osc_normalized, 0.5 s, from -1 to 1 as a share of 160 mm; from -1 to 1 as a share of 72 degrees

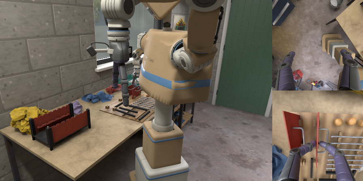R -59 -700 99, 0 0 -100, -68 73 0, 6, tips 0 -11 146, 0 12 146. L 320 360 470, 0 0 -100, 0 -100 0, 126, tips 0 75 146, 0 -74 147. Base. Camera 432 899 672, -27 -90 -34, -96 28 1

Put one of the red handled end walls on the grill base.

[0.000, -0.005, -0.013, 0.000, 0.000, 0.000, 1.00, 0.000, 0.102, -0.049, 0.000, -0.142, -0.074, 0.000, 0.000, 0.000, 0.000, 0.000, 0.000, -1.00, 0.000, 0.000, 0.000, 0.000, 0.000, 0.000, 0.000, 0.000, 0.000]
